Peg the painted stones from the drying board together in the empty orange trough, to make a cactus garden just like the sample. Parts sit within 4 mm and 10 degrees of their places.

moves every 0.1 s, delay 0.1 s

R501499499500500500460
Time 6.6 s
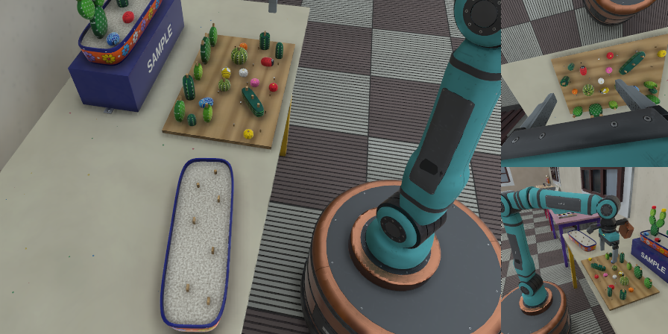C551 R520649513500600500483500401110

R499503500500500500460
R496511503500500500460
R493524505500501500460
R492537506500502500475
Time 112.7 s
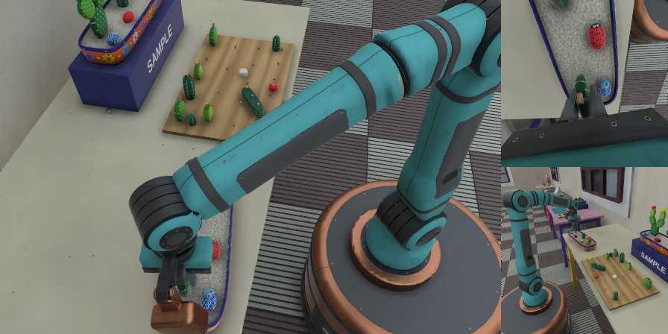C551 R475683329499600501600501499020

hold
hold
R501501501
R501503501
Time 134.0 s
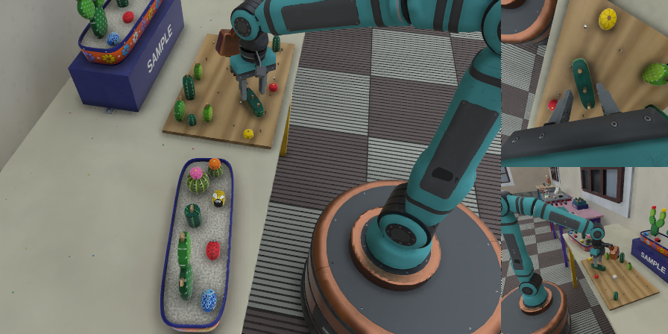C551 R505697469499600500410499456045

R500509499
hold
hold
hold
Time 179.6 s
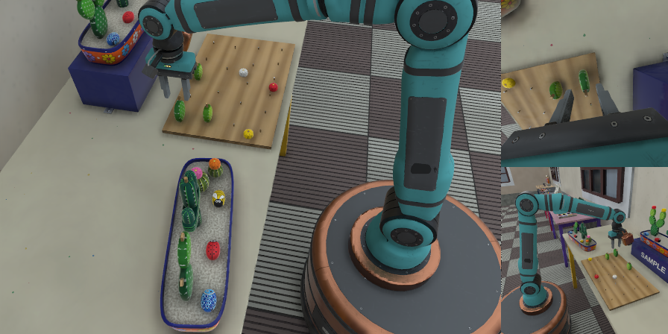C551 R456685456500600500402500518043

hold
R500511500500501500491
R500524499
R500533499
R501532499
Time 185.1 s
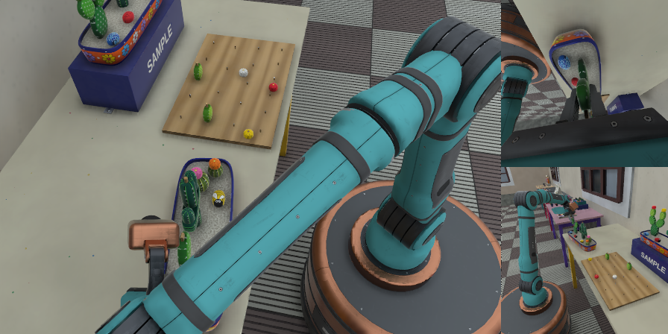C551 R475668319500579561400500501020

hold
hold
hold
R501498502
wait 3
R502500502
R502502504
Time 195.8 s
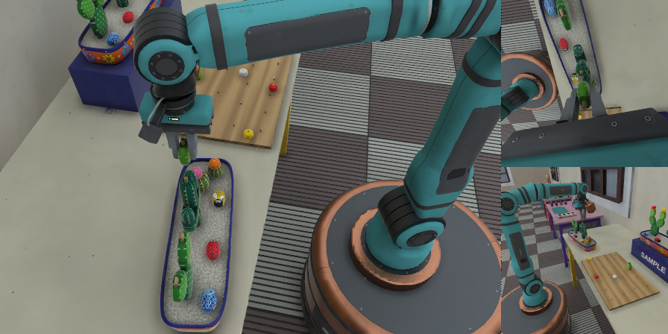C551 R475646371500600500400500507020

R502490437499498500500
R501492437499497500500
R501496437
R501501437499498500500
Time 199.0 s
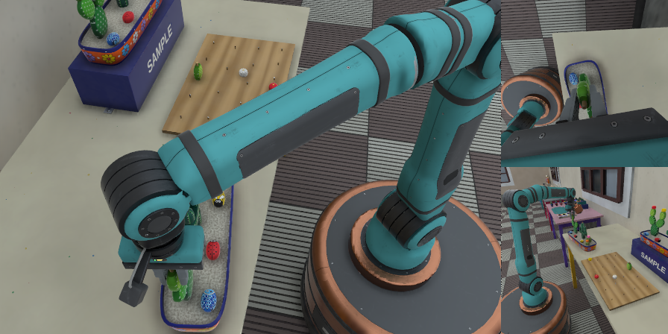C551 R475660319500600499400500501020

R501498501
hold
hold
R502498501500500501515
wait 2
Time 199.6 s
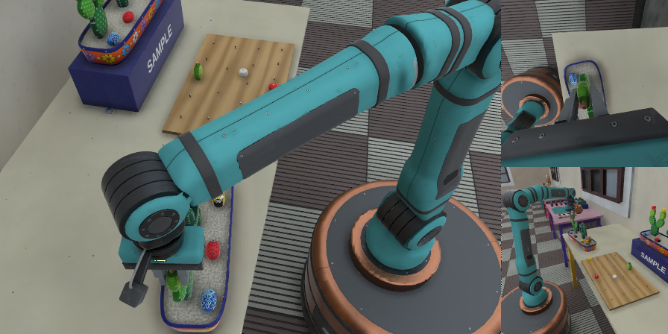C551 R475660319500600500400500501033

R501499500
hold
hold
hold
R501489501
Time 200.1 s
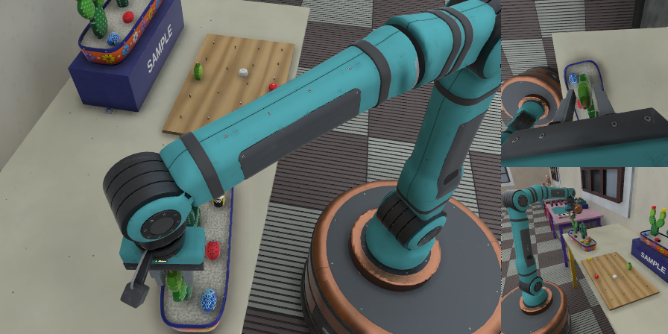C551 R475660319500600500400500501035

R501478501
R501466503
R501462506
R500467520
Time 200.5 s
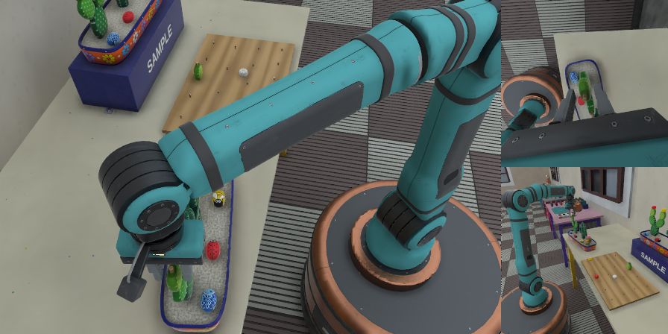C551 R475654319500600500400500501035

R498478535500501500500
R497491551
R497500560
R498505564501501500500
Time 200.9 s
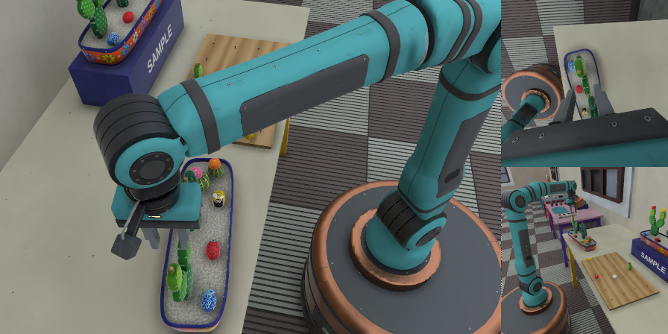C551 R474645333500600499400500501035

R497507565501502500500
R497507565501502500500
R497508566500502500500
R497508566501502500500
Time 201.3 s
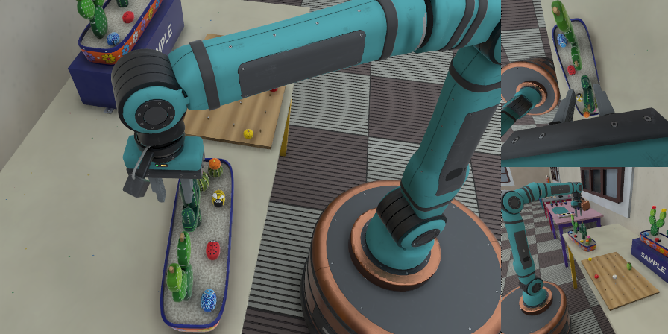C551 R473648356500600500400500503035

R497508566501502500500
R496508565501502501500
R496508565501502501500
R497508565501502500500
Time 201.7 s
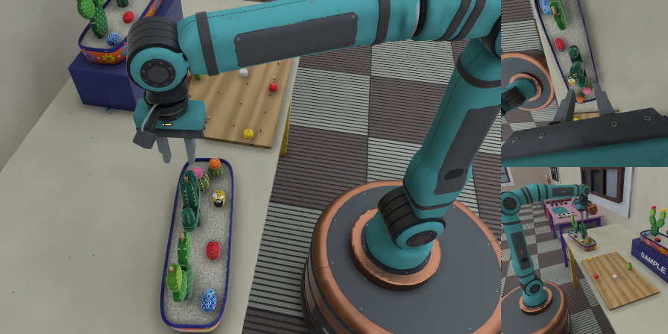C551 R471651380500600499400500506035

R497508565501503500500
R497508565
R496508566501503501500
R496508566
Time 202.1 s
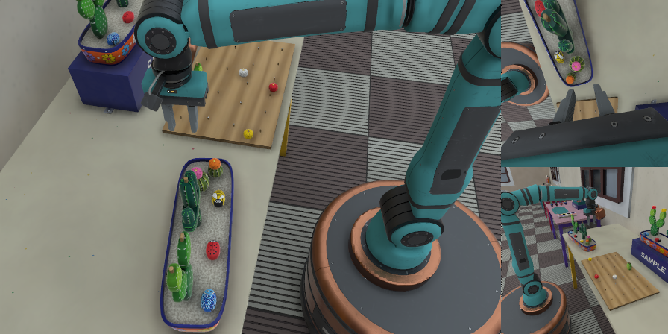C551 R470654404500600499400500509035

R496508565501502500500
R496508565501502500500
R496508565501503500500
R497508565
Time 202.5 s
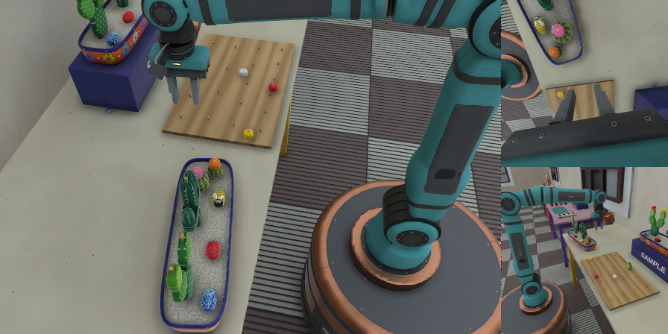C551 R468658427500600499401500512035

R497508565501502500500
R496509565501502500500
R496509565501502500500
R496510564501502500500
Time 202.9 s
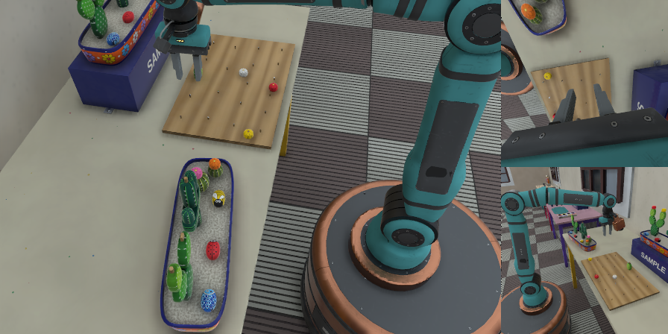C551 R467661451500600500401500514035

R496511564501502500500
R496514563501502500500
R496517563501502500500
R496522560
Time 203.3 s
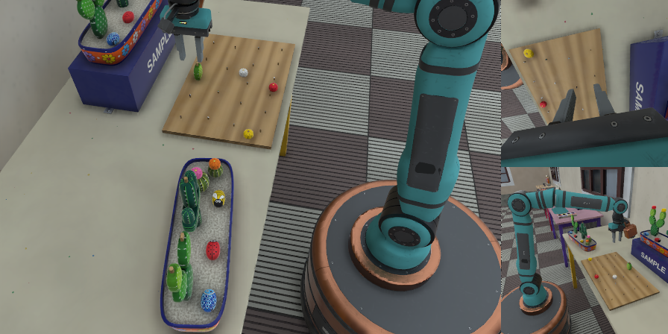C551 R466666474500600500401500517035

R496528557501502500500
R497534548
R498538537
R499534522
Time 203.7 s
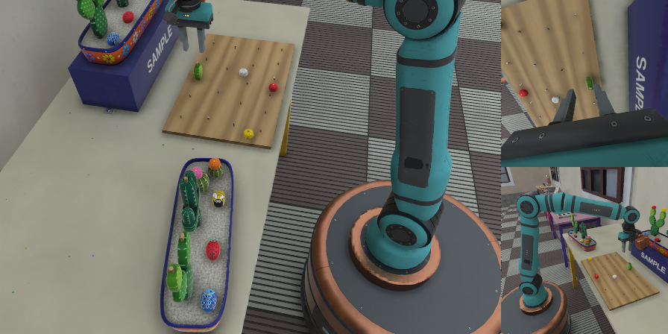C551 R464677495500600500402500519035

R500526511
R500516503
R501509500
hold
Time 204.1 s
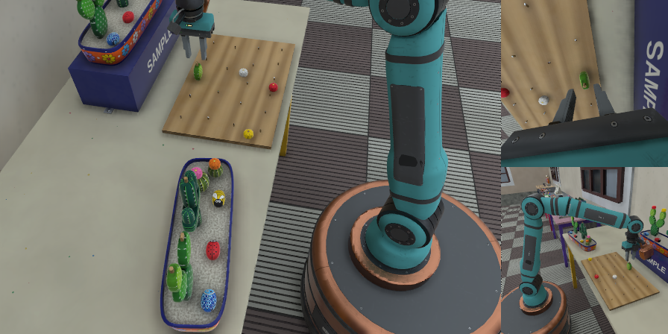C551 R464686499500600500402500519035

R501500499
hold
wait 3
R500498498
hold
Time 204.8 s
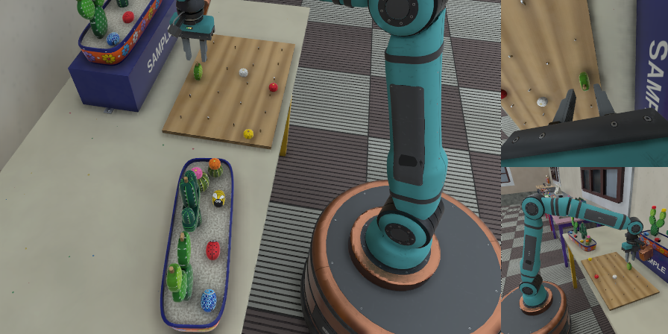C551 R464687499500600500402500519035

hold
R501499498
hold
hold
R501510499500501501500
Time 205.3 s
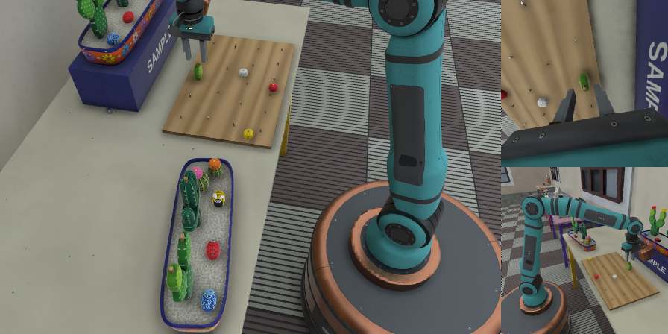C551 R464687499500600500402500519035

R501521499
R501530499
R501529499
R501522499
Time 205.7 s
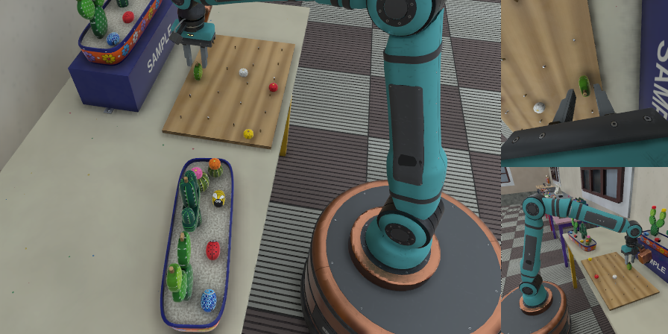C551 R464693499500600500402499520035

R501514499
R501506499
hold
hold
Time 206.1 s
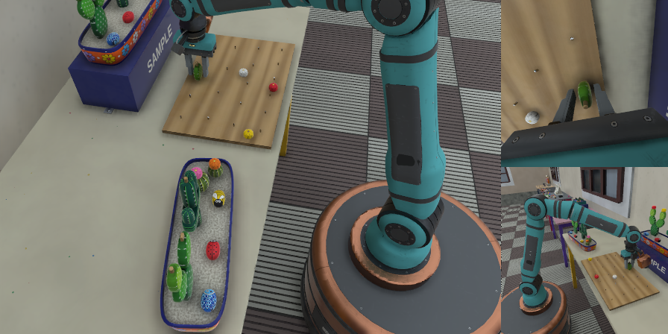C551 R464700499500600500402500520035

hold
R500498499500500500465
hold
hold
hold
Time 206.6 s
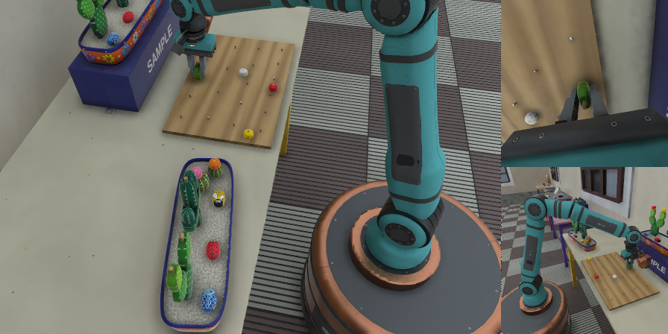C551 R464700499500600500402500520020

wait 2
R501489499
R501478498
R501462491
R502454482
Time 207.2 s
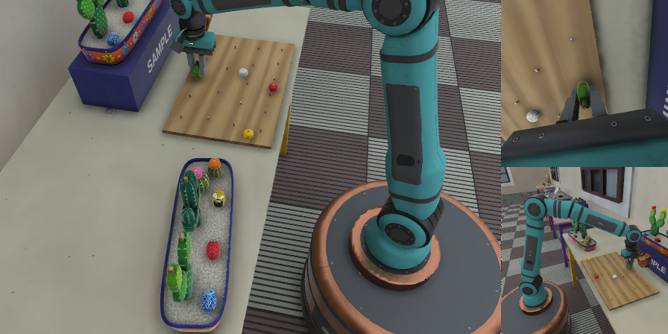C551 R464697499500600500402500520020

R503452467500499500500
R504456455
R505464446499498500500
R505470442499498500500
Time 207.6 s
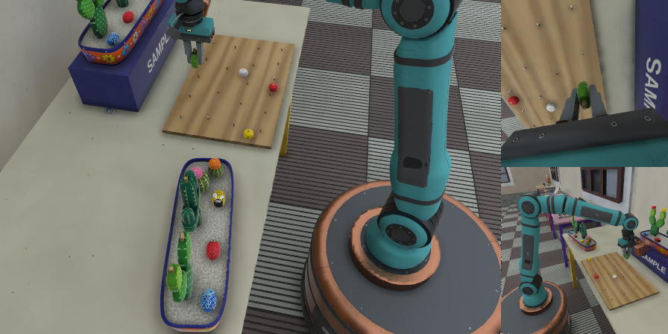C551 R465681489499600501402499519020

R505475440499498500500
R505478438500498500500
R505480437499498500500
R506480436499498500500
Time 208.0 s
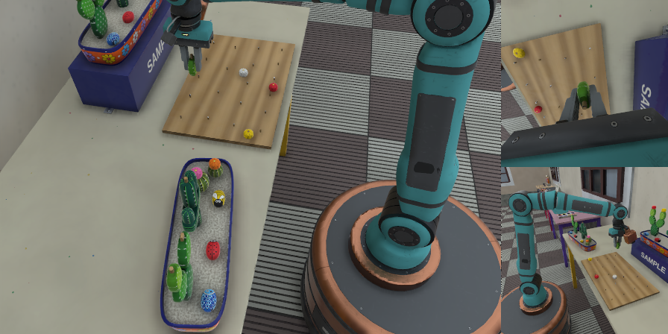C551 R466671464500600500401499516020

R505481436499498500500
R505481437499497500500
R505482437
R505482437499498500500
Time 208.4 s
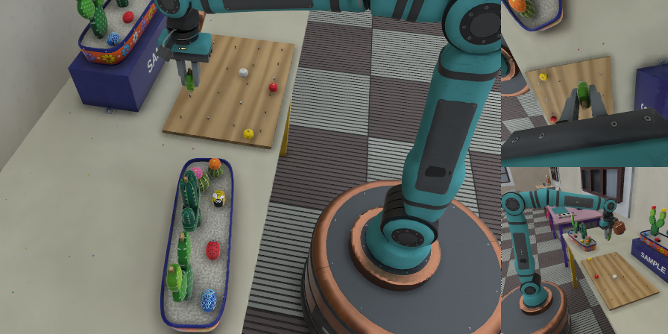C551 R468664441500600500401500513020

R505481437500498500500
R505481437500497500500
R505481437499497500500
R505482437499497500500
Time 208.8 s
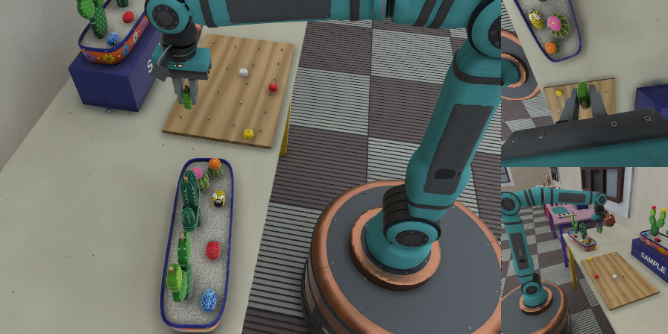C551 R470658418500600501401500510020

R505482437
R505482437499498500500
R505481437499498500500
R505481437499497500500
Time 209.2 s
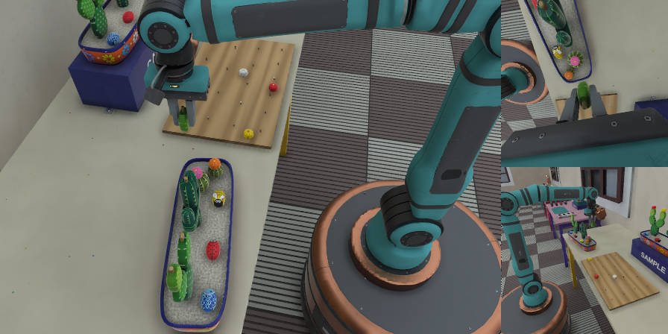C551 R471652395500600500400500508020

R505482437
R505484437499498500500
R505486436499498500500
R505488436499498500500
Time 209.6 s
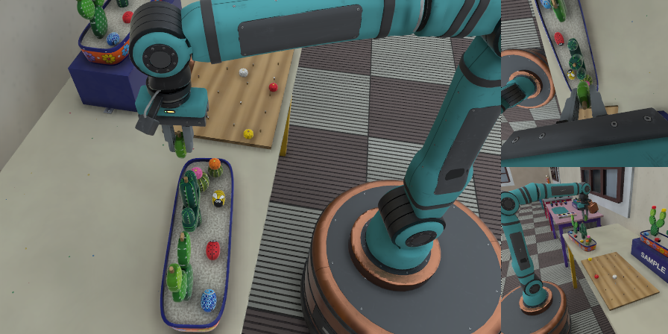C551 R473646372500600500400500505020

R505494435499498500500
R505500437
R504512445499498499500
R504522456
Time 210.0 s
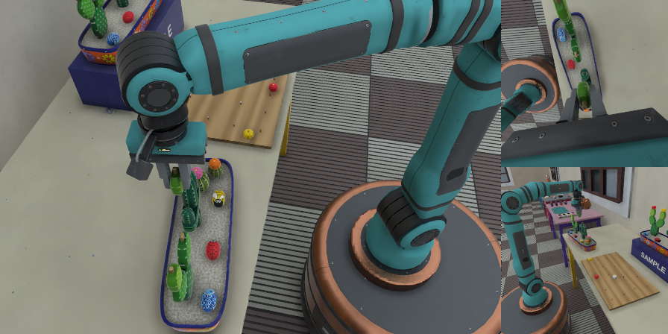C551 R474644349500600500400500503020

R503526473
R502524487
R501516496
R500509500
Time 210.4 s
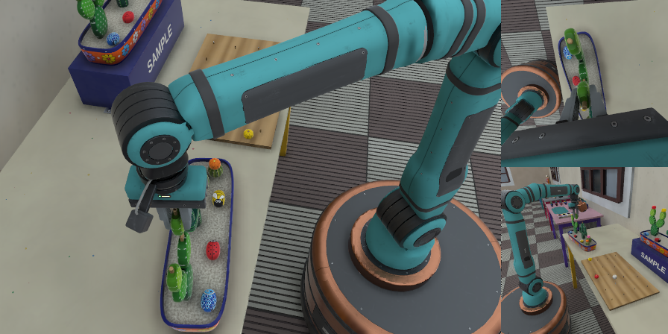C551 R475653339501600499400501502020

hold
hold
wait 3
R502498502
hold
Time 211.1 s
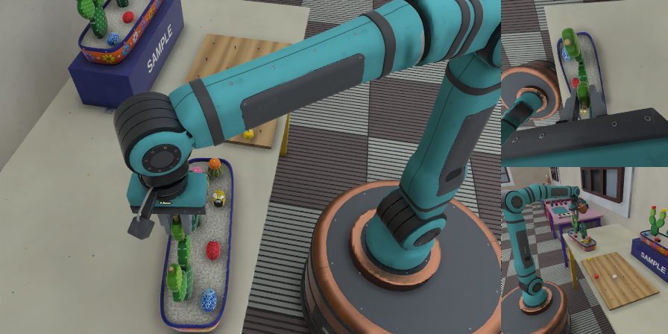C551 R475655339501600499400501502020

hold
R501499502
hold
hold
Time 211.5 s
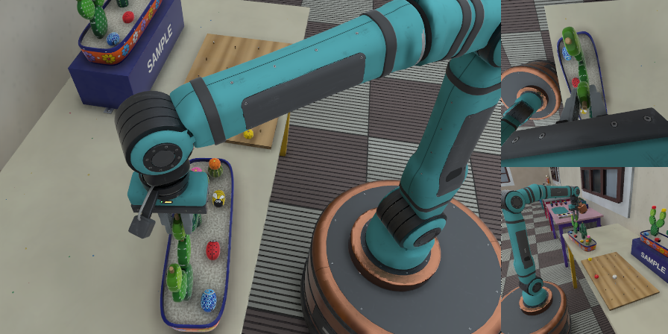C551 R475655340501600499400501502020

hold
R501500500500500501500
R502502499
R502505499
R501507500
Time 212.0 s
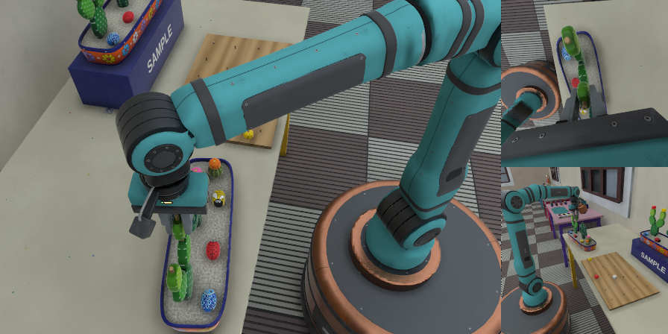C551 R475656339500600499400500502020

R501508501
R501508501
R502506500
R501503500
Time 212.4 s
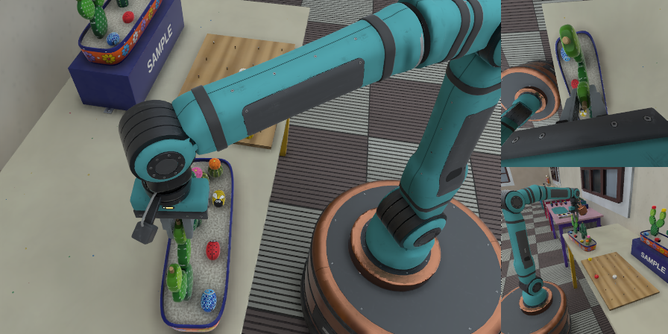C551 R475659339500600499400500502020

hold
R501498500
hold
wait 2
R501499501500500501520
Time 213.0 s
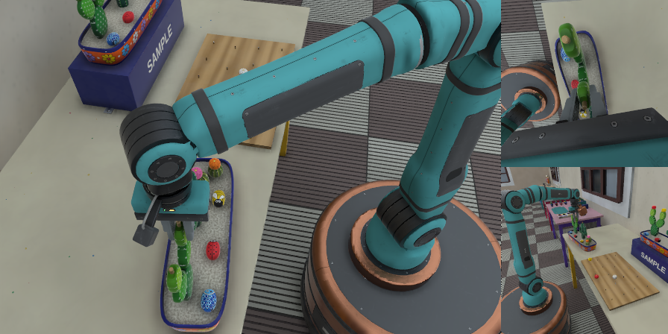C551 R475660339500600500400500502020

hold
hold
hold
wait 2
R501489501
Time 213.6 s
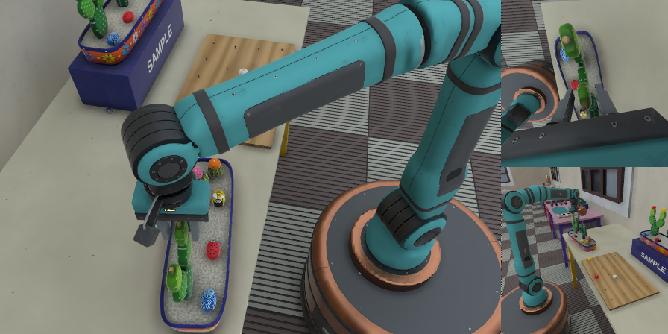C551 R475660339499600500400499502040

R501478501
R501466502
R502463506
R503469519
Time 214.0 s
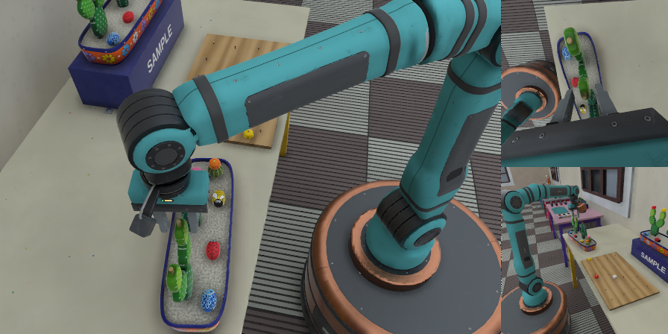C551 R475650340499600500400499502040

R505481534
R508495549
R509505557
R510510562500500500500
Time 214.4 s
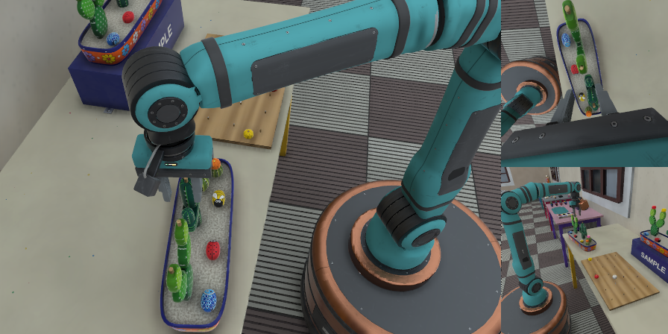C551 R477647355499600499400499502040

R509512563
R510513564
R509513564
R510513564
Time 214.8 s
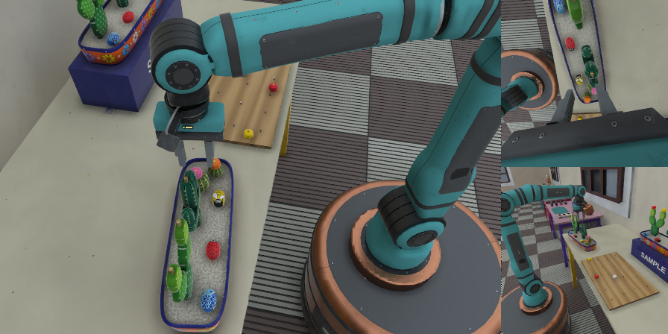C551 R480651378499600499400499502040

R509514564
R510514563
R509514563
R509514563
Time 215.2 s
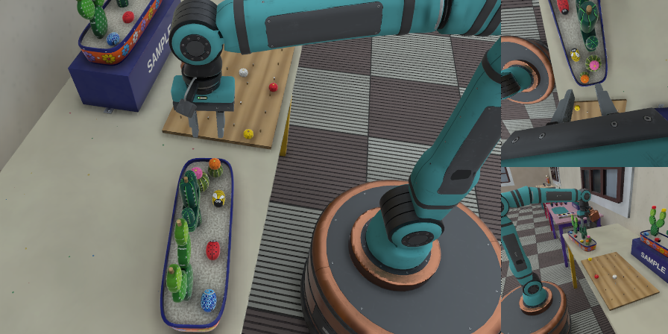C551 R484657401499600498400499502040

R509513564
R509513564
R509513563
R509514563
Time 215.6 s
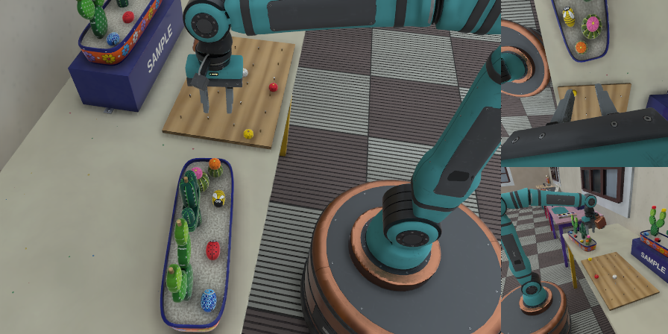C551 R487662424499600498400499502040

R509514563
R509514564
R509514563
R509514563
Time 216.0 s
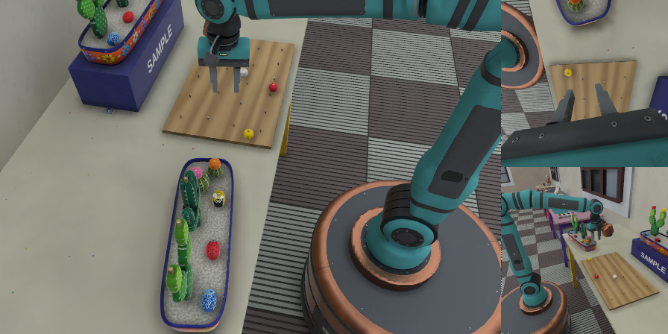C551 R490667447499600499400499502040

R509514563
R509514563
R509515563
R509517562
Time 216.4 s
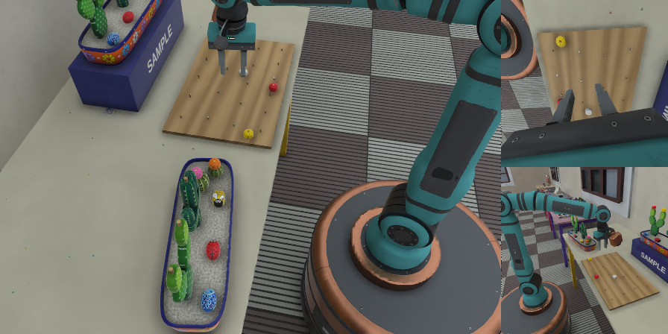C551 R493673470499600499400499502040

R508520561
R508524559
R508529556
R507535548
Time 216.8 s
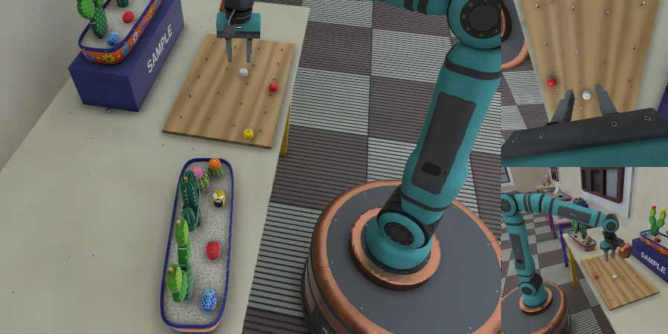C551 R496681492499600499400499502040

R506538538
R504534523
R502527512
R501516503
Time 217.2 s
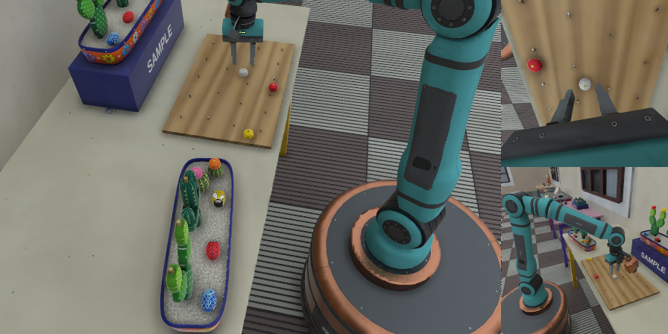C551 R498694502499600499400499502040

R500509500
hold
hold
R501499499
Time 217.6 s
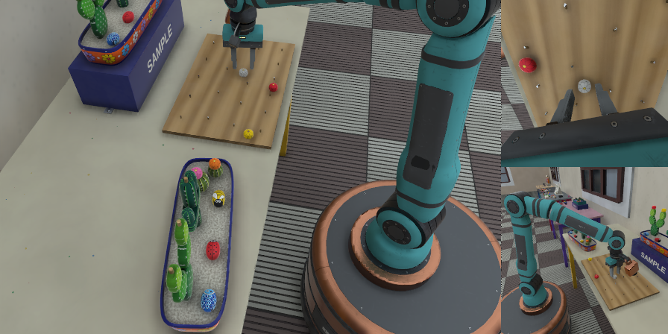C551 R498697503499600500400499502040

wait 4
R500499498
hold
hold
hold
R501506499
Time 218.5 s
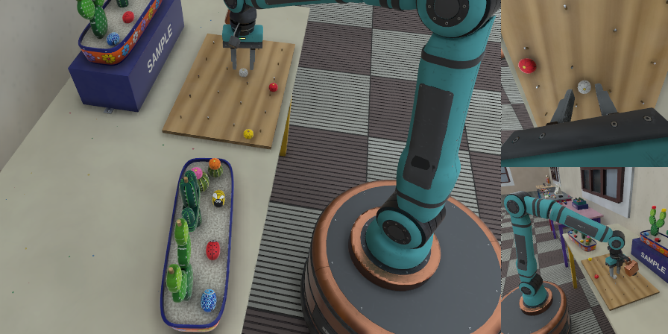C551 R498697502499600500400499502040

R501513498500500499500
R501516499
R500511499
R501505499
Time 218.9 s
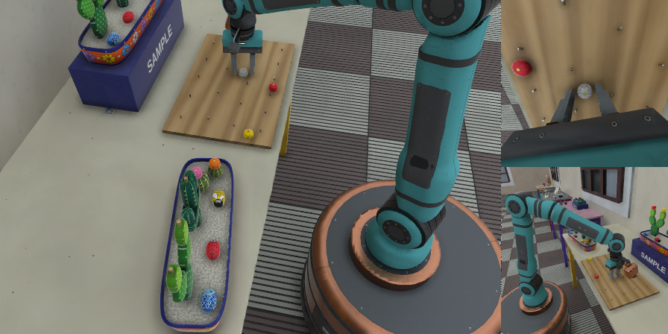C551 R498702502500600499400500502040

hold
hold
hold
R500499499500500500460
hold
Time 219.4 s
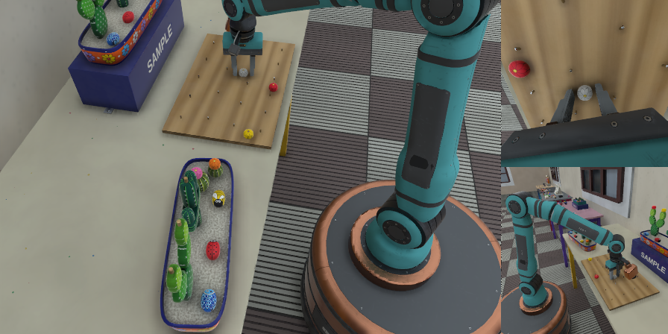C551 R498703502500600499400500502040

hold
hold
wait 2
R501489499
R501478498
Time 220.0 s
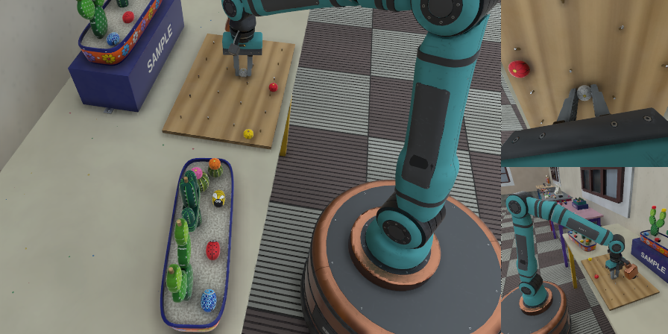C551 R498702502500600499400500502025

R500463492
R498454483501501500500
R495452469
R493456458500501500500
